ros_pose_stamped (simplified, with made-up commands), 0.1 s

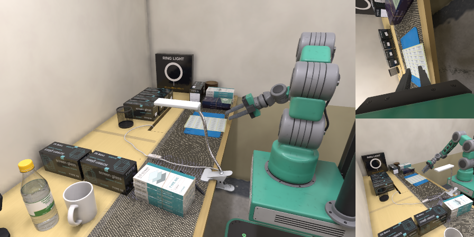R 310 -368 64, 85 0 -53, -52 -3 -85, 24. Camera 228 710 549, 29 -85 -43, -95 -31 -2
pose: {position: {x: 0.3100, y: -0.3681, z: 0.0638}, orientation: {x: -0.626, y: 0.609, z: -0.348, w: 0.341}}
gripper: {position: 0.0237}

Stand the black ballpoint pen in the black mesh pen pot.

pose: {position: {x: 0.3068, y: -0.3675, z: 0.0661}, orientation: {x: -0.627, y: 0.608, z: -0.347, w: 0.342}}
